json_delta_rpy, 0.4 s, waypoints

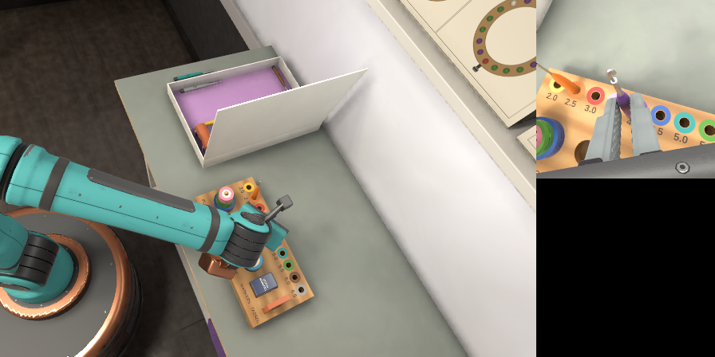R 574 -365 911, 63 13 -77, 24 -97 4, 11. Camera 230 -516 1743, 43 25 -87, 74 -64 18

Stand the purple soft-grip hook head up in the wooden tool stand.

{"arm": {"position": {"x": 9.0, "y": -9.9, "z": -18.5}, "rotation": {"roll": 2.4, "pitch": -1.3, "yaw": -1.0}, "grip": 0.00}}
